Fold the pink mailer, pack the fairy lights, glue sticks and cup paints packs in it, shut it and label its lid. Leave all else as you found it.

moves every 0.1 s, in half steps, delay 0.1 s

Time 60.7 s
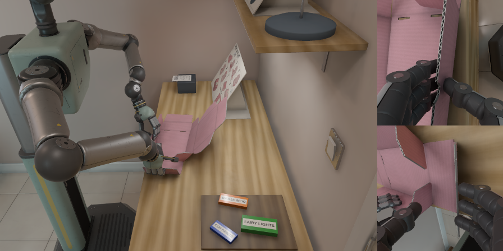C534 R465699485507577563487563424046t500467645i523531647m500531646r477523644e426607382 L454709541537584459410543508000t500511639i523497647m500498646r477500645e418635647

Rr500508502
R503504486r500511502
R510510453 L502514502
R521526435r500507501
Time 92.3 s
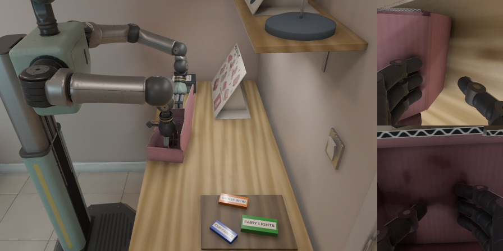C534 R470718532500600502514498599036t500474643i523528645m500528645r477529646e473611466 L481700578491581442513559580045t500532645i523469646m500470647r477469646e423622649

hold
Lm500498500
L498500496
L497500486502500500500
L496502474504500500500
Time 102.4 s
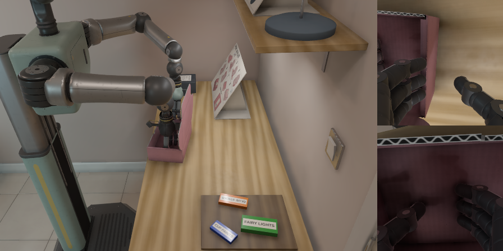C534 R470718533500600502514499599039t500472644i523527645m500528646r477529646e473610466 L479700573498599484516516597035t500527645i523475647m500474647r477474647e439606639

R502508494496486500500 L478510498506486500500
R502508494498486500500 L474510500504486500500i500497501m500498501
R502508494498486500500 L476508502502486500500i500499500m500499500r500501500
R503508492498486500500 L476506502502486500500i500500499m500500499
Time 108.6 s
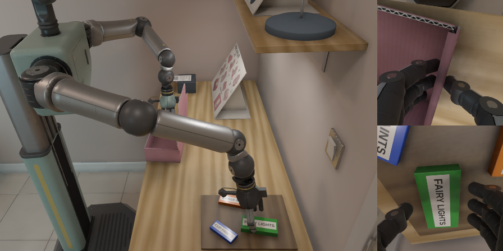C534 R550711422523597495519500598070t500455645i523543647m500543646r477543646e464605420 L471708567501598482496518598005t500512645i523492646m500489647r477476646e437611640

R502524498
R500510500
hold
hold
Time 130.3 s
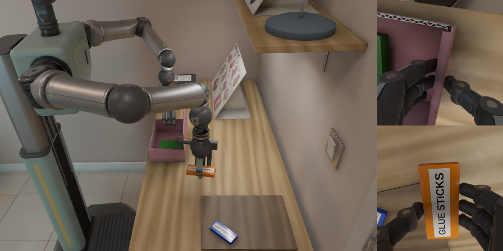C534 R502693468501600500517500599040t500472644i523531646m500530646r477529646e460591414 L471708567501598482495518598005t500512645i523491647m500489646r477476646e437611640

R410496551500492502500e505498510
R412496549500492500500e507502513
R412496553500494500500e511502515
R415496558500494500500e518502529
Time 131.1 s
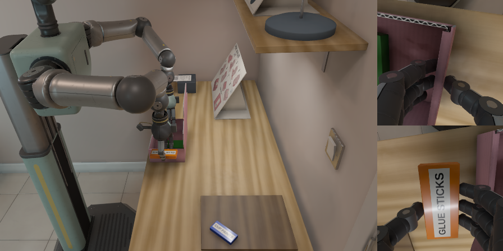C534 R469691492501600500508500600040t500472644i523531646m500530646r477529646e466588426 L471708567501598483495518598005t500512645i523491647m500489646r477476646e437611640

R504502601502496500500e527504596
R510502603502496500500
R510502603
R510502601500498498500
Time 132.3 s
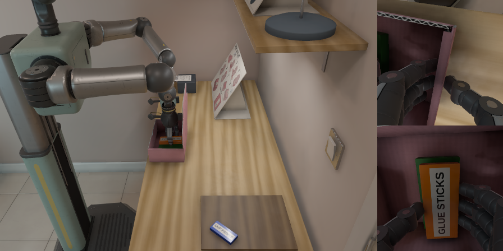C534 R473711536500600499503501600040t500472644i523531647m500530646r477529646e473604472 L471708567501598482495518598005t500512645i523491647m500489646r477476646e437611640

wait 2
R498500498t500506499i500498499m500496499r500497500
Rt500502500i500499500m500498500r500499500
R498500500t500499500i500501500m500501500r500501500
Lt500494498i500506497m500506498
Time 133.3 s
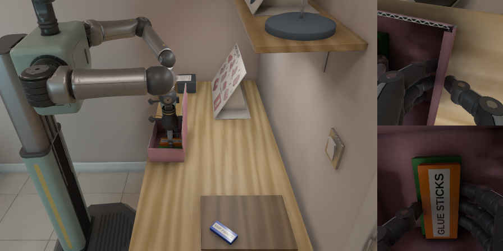C534 R473713537500600500502500600044t500469645i523533646m500531646r477530646e473604472 L471708567501598482495518598006t500513645i523492647m500489646r477476646e437611640

Ri500501500m500501500
Rt500497500i500499500
hold
Rr500501500
R498490500m500501500
R496456498
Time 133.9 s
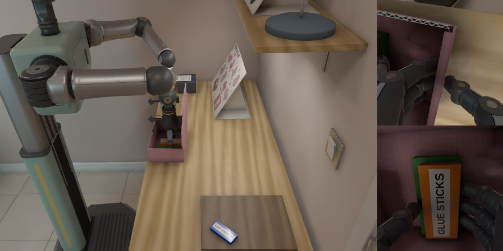C534 R473713537500600500502500600049t500465645i523534646m500533646r477533646e473604472 L471708567501598482495518598006t500513645i523492647m500489646r477476646e437611640

R493420491500504500500
R490410475500506500500e503440466
R487420455500508500500e499428454
R484452427500512500500e497444436
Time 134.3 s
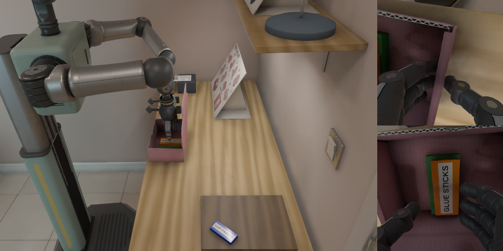C534 R472697533500600500505500600050t500465645i523534646m500534646r477533646e473595468 L471708567501598482495518598006t500513645i523492647m500489646r477476646e437611640

R481484404500514500500e497474413
R482498394500514502500e493494403
R482498394500514502500e487500401
R482500392500514500500e480498398
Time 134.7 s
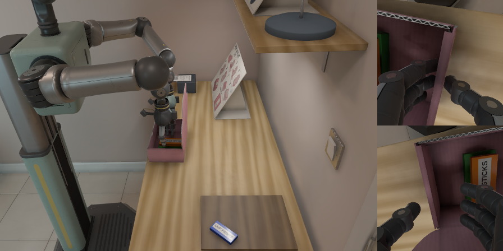C534 R468693513500600500516500599050t500465645i523534646m500534646r477533646e472587450 L471708567501598482495518598006t500513645i523492647m500489647r477476646e437611640

R486500393500514500500
R502498398500514500500
R518498397500516500500
R535500404500518502500
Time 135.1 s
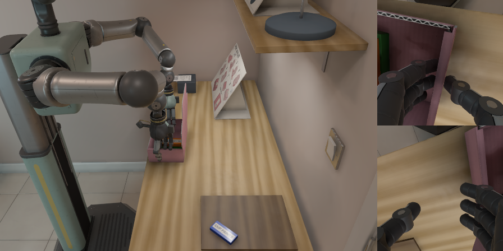C534 R468693490500600501527499596050t500465645i523534646m500534646r477533646e466587427 L471708567501598482495518598006t500513645i523492647m500489647r477476646e437611640

R551500412498518502500e463498435
R561500414498516500500e466504447
R562500418500516500500
R560500418500518500500
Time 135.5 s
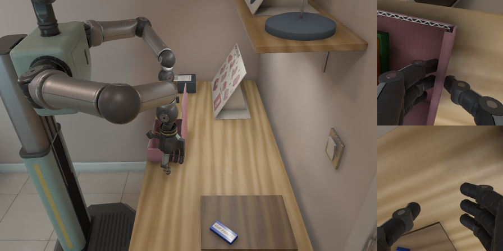C534 R480693471500600500539500592050t500465645i523534646m500534646r477533646e457588410 L471708567501598482495518598006t500513645i523492647m500489647r477476646e437612640

R563498416500518500500
R563498416500518500500
R562500418498516500500
R564500419498516498500
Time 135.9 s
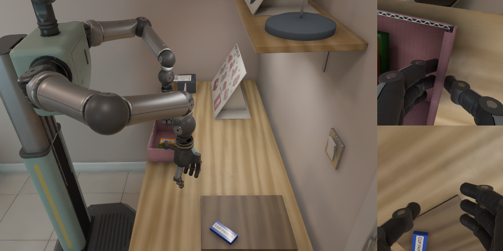C534 R494694452499600501551500586050t500465645i523534646m500534646r477533646e451590402 L471708567501598483495518598006t500513645i523492647m500489647r477476646e437611640

R564500419500518498500e498500498
R560498420500518500500e506498506
R562498420498518500500e513504513
R562502420498516498500e519508519
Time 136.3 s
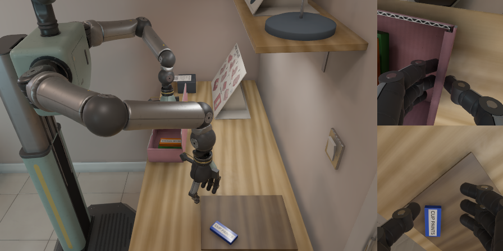C534 R511694432499600500563500578050t500465645i523534646m500534646r477533646e450591402 L471708567501598482495518598006t500513645i523492647m500489647r477476646e437611640

R562508420500514498500
R558526426500510498500
R549540436
R529530462
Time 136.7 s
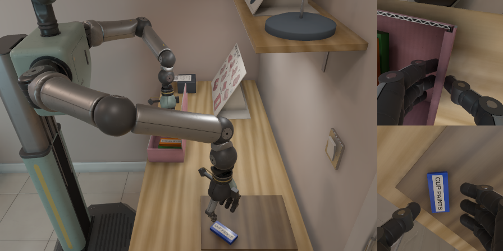C534 R523699417499600500568500573050t500465645i523534646m500534646r477533646e454593406 L471708567501598483495517598006t500513645i523492647m500489647r477476646e437612640

R509508489
hold
hold
R496498502500502500500
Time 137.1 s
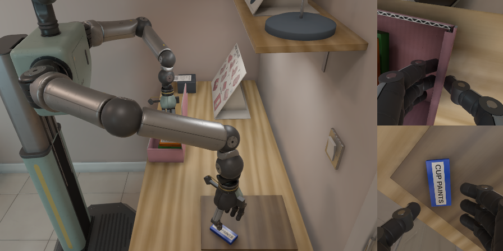C534 R525701414500600500568500573050t500465645i523534646m500534646r477533646e457597409 L471708567501598482495518598006t500513645i523492647m500489647r477476646e437612640

hold
R496516502
R492544505500498500500
R490558505
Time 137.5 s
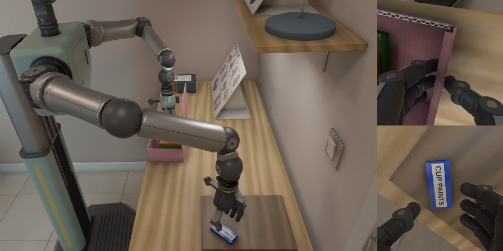C534 R525704414500600500569500573050t500465645i523534646m500534646r477533646e457598409 L471708567501598483495518598006t500513645i523492647m500489647r477476646e437612640

R492554503
R496542502
R498536502
R498526502
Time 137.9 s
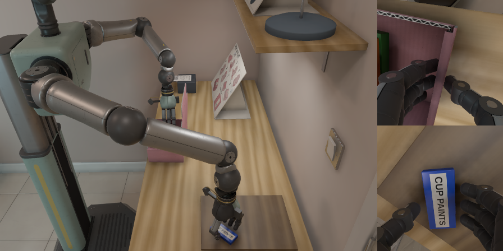C534 R524715414499600500568500573050t500465645i523534646m500534646r477533646e458604411 L471708567501598483495517598006t500513645i523492647m500489647r477476646e437612640

hold
Rm500501501r500502501
Ri500501501
Li500505498
R496504500t500503500i500498501m500498501r500498501
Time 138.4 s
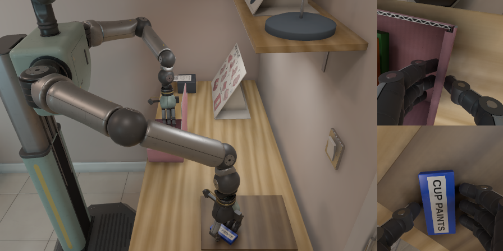C534 R524717415500600501568499573049t500465645i523532646m500532646r477532646e459606412 L471708567501598482495518598006t500513645i523492647m500489647r477476646e437612640

R496500500t500505500i500496500m500496500r500496500
Ri500495500m500495500r500496500
R494500498t500505500i500495500m500495500r500495500
Rt500505500i500495500m500495500
Rt500505500i500495500m500495500r500496500
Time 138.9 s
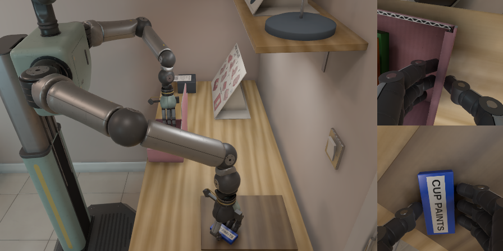C534 R525717415500600501568499573042t500469645i523529646m500529646r477529646e459606411 L471708567501598482495518598006t500513645i523492647m500489647r477476646e437612640

Rt500505500i500495500m500495500r500496500
Rt500499500i500500501m500501500r500496500
Rt500503499i500499500m500499500r500499500
Rt500507498i500497499m500498499r500499499
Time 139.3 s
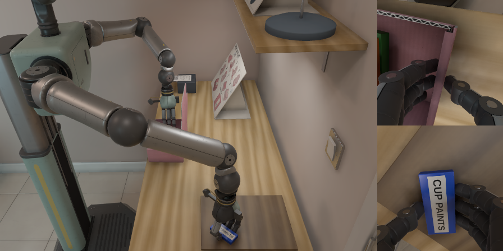C534 R524717415500600501568499573038t500471645i523526647m500527647r477526647e459606411 L471708567501598482495518598006t500513645i523492647m500489647r477476646e437612640

R496500498498500500500t500511497i500496499m500495499r500497499
Ri500495499
Rt500509498r500496499
R496484500t500508498
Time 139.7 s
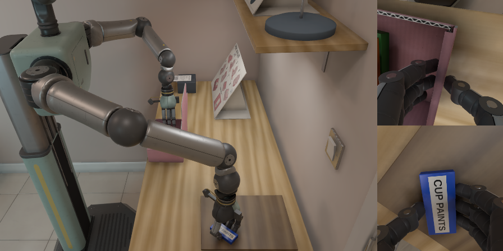C534 R524717415500600500568500573035t500473645i523526647m500526646r477527646e459606411 L471708567501598482495518598006t500513645i523492647m500489647r477476646e437612640

R496456500
R496426502i500495499
R492406503
R478410520500496500500
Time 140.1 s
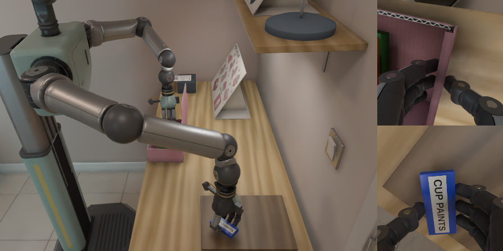C534 R524706415500600500568500573035t500473645i523526647m500526646r477526646e457601409 L471708567501598483495517598006t500513645i523492647m500489647r477476646e437612640

R458434547500490502500e481458481
R443462566500486502500e480472478
R438482576500484500500e483486483
R434494579500482500500e485492485
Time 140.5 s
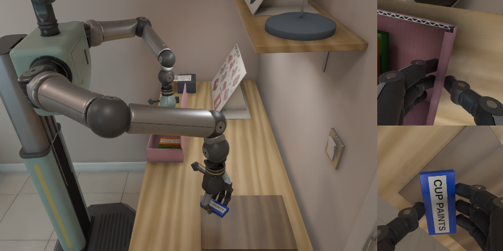C534 R515694425500600500562500578035t500473645i523526647m500526646r477526646e451592402 L471708567501598483495518598006t500513645i523492647m500489647r477476646e437611640

R432496579500482500500e492494493
R432496579500484502500
R434494579500484502500
R434496579500482500500
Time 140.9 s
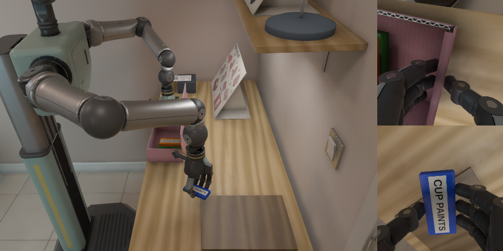C534 R500693443500600500552500586035t500473645i523526647m500526646r477526646e448590399 L471708567501598483495518598006t500513645i523492647m500489647r477476646e437611640

R436496579500482500500
R434496579500484500500e520494524
R434494579502484500500e524492530
R434494579502482502500
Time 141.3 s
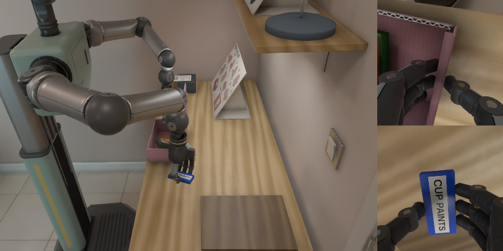C534 R484692462501600500539500592035t500473645i523526647m500526646r477526646e452589404 L471708567501598482495518598006t500513645i523492647m500489647r477476646e437611640

R434496579500482502500
R436496577500484500500
R436496581500484500500
R445496586500484500500e544496576
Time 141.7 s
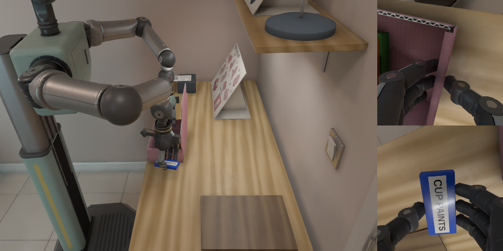C534 R472692478500600500528500596035t500473645i523526647m500526646r477526646e458589411 L471708567501598482495518598006t500513645i523492647m500489647r477476646e437611640

R457498593500484500500e547494590 Lt500493497i500504498m500507497
R477498597500486500500e543500594
R494500600502488500500e537504599
R506502601502490500500e529506598
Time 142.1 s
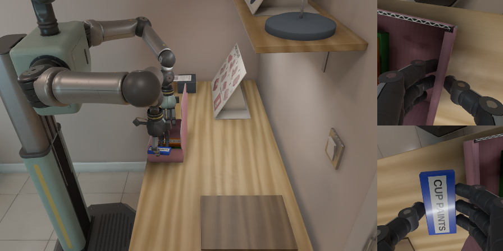C534 R464692498500600499517501599035t500473645i523526647m500526646r477526646e467589430 L471708567501598482495518598005t500512645i523491647m500489647r477476646e437611640

R512500601502492500500e520490608
R515500599500492500500e514482607
R517498600500492500500e506486607
R513512591500492500500
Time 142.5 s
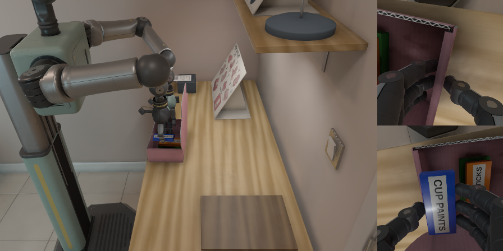C534 R467692521499600499510501599035t500473645i523526647m500526646r477526646e472587453 L471708567501598482495518598005t500512645i523491647m500489646r477476646e437611640

R514526579502494498500
R516544555502496498500
R513562519
R508564499502498500500
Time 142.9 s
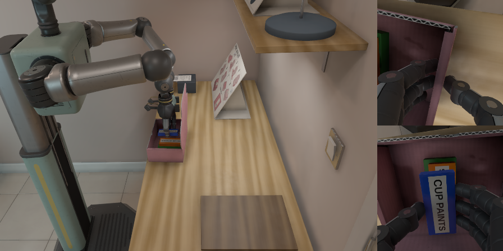C534 R470700536500600499506501600035t500473645i523526647m500526646r477526646e472591470 L471708567501598482495518598005t500512645i523491647m500489646r477476646e437612640

R502548494
R500528496
R498510500
hold
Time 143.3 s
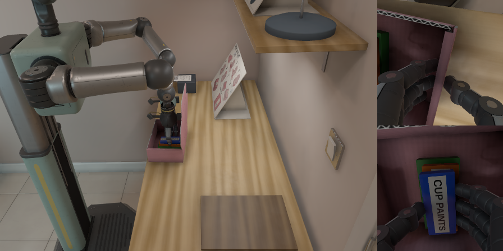C534 R471709536499600500506500600035t500473645i523526646m500526646r477526646e473599472 L471708567501598482496518598005t500512645i523491647m500489646r477476646e437612640

hold
R498500496
Rt500504500i500498500m500498500r500498500
R498500500t500499500i500499500m500499500r500499500
Ri500501500m500501500r500501500
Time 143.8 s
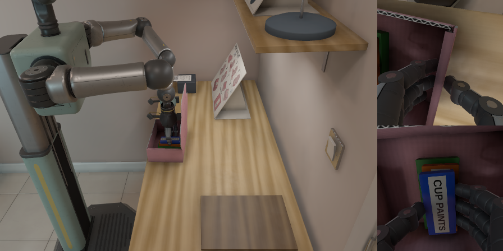C534 R471709536499600500506500600036t500473645i523526646m500526646r477526646e473599472 L471708567501598482495518598005t500512645i523491647m500489646r477476646e437612640

R498500502
R498486500t500500499i500502500m500502500r500502500 L500496498500496500500
R496460496i500503501m500502500r500502500 L500496498500490500500
R497440492500502498500t500495500i500506500m500505500r500505500 L500498498500486500500
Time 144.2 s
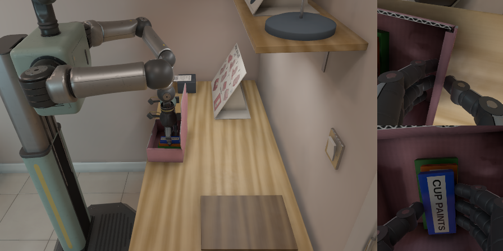C534 R471708537499600500506500600039t500471645i523527646m500527647r477528646e473598472 L471708567501598482494518598005t500512645i523492646m500489646r477476646e437612640

R495436490t500494500i500506500m500505500r500505500 L500498498500486500500
R496450494 L500498498500486500500i500502500m500508497
R498476496m500503500 L500498498500484500500
R498494498 L500498498500488500500
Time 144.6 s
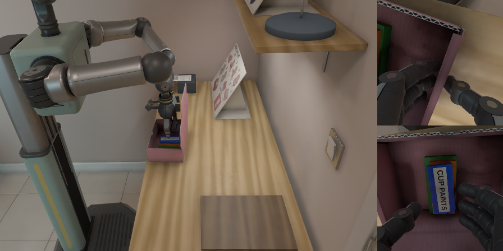C534 R471696535500600500507500600047t500466645i523532646m500532647r477532646e473591469 L472708567503598482484518597006t500512645i523493646m500489647r477476646e437612640

L500498498
Lt500494498i500503499
hold
hold
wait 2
